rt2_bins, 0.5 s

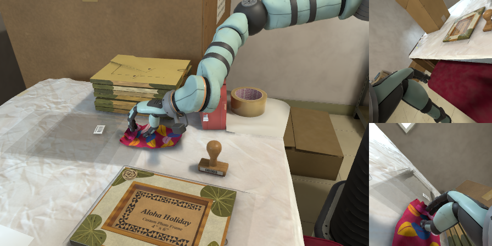R 587 -613 19, 10 -38 -92, 24 -89 39, 22, tips 13 23 104, 18 57 105, 4 57 105. L 463 -59 126, 0 0 -100, -100 0 0, 81, tips 13 10 103, 18 -89 104, 3 -89 105. Camera 996 -151 418, -67 -52 -53, -61 80 -2

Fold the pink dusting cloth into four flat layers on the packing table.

0 129 127 125 168 138 129 155 128 124 129 128 130 128 128 129 128 128 128 128 128 128 128 0 128 128 128 128 128 128 128 128 128
